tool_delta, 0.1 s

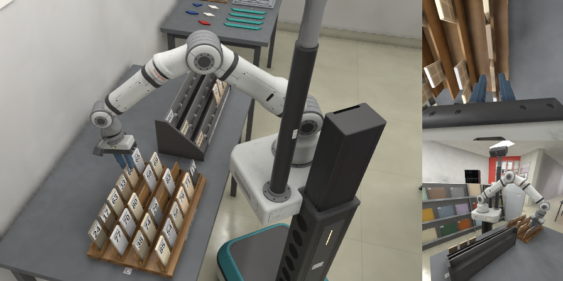R -278 987 904, 20 98 -5, -95 21 24, 22. Base. Camera 1113, 1 69 72, 100 -1 0

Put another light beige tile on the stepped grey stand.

R500500516500500500500
